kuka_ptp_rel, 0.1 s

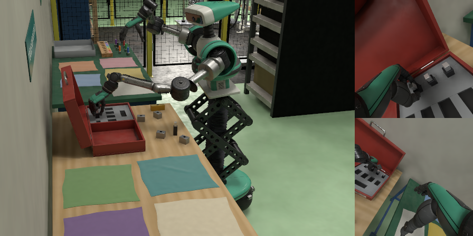R joints 111 29 -62 102 -108 109 -115, 480 -50 375, 0 0 -100, 100 0 0, 96, tips 15 -12 123, 21 106 124, 4 106 125, -13 107 122, -28 104 102. L joints 72 35 -56 68 43 -67 35, 700 248 70, 0 -1 -100, -99 -12 0, 10, tips 14 -28 124, 16 -61 126, 6 -45 63, -10 -43 56, -22 -42 51. Torso joints 229. Base. Camera 697 2283 951, -19 -89 -41, -98 19 2

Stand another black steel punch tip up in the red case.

L: GRIP(11.5)
L: SET_thumb({thumb_x -0.2, thumb_y 2.0, thumb_z 0.4})
L: SET_index({index_x -0.2, index_y -2.3, index_z 0.5})
